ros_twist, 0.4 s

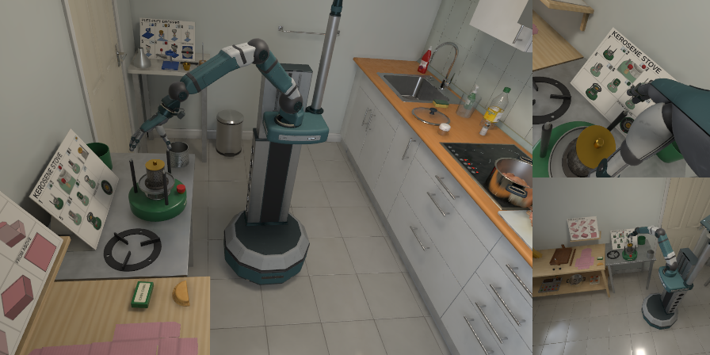R 380 -604 282, 19 4 -98, 20 -98 0, 96, tips 15 -12 123, 24 125 114, 4 127 120. Base. Camera 1567 -424 1070, -77 18 -61, 15 98 10

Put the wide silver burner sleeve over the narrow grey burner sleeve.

twist: {linear: {x: -0.176, y: 0.049, z: -0.059}, angular: {x: -0.03, y: 0.18, z: -0.01}}
gripper: {position: 0.096}
thumb: {thumb_x: 0.000, thumb_y: 0.000, thumb_z: 0.000}
index: {index_x: 0.000, index_y: 0.000, index_z: 0.000}
middle: {middle_x: 0.000, middle_y: 0.000, middle_z: 0.000}
cmd_vel: {linear: {x: 0.000, y: 0.000}, angular: {z: 0.000}}
